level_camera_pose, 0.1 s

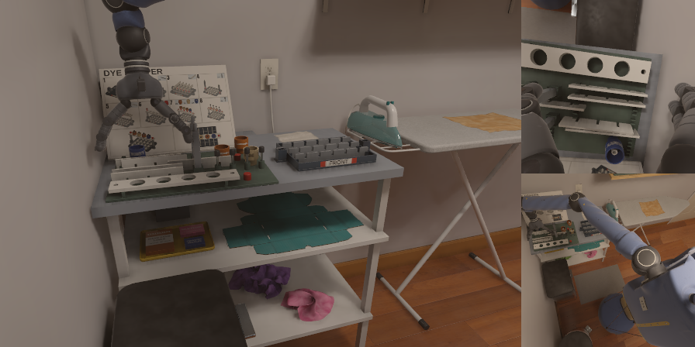R -295 286 867, 7 97 -24, -95 -2 -33, 152, tips 0 -109 165, 15 109 166, -15 108 166. Base. Camera 402, 0 39 92, 100 0 0
R426572467507597476405498467152t500500500i500500500m500500500 B500500500

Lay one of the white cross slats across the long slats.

R425580468506597476405498468152t500498499i500501500m500501499
